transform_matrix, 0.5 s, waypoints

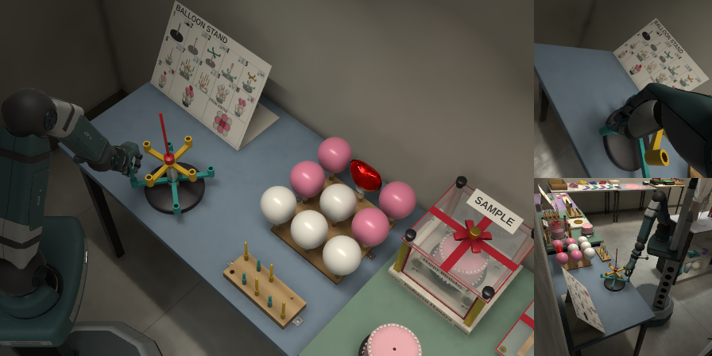R 203 439 125, -3 -1 -100, 37 93 -2, 1, tips 16 38 124, 21 53 125, 4 55 125. Base. Camera 574 -633 1597, 1 58 -82, 100 -1 1
matrix: -0.928 0.370 -0.027 0.203 0.371 0.929 -0.010 0.439 0.022 -0.019 -1.000 0.125; gripper: 0.001; thumb: 0.016 0.038 0.124; index: 0.021 0.053 0.125; middle: 0.004 0.055 0.125
base: 0.000 0.000 0.000

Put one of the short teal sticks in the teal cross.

matrix: -0.929 0.370 -0.027 0.203 0.371 0.928 -0.019 0.438 0.018 -0.027 -0.999 0.117; gripper: 0.000; thumb: 0.016 0.052 0.119; index: 0.020 0.046 0.123; middle: 0.005 0.046 0.121
